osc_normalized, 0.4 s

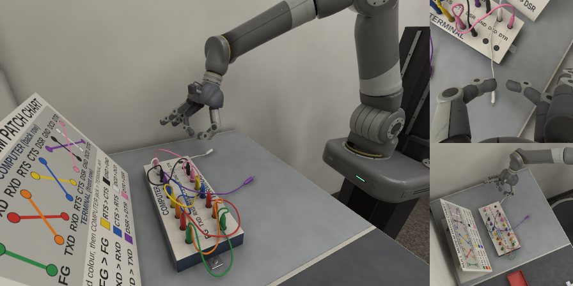R 639 -143 908, 36 21 -91, 62 -79 7, 17, tips 0 -21 158, 30 122 159, 0 19 160, -30 123 158. Base. Camera 766 480 1213, -26 -85 -46, -96 29 1

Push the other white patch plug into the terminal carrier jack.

[-0.277, -0.158, -0.078, -0.342, 0.430, -0.084, 0.77, 0.000, 0.000, 0.000, 0.000, 0.000, 0.000, 0.000, 0.000, 0.000, 0.000, 0.000, 0.000, 0.000, 0.000, 0.000]
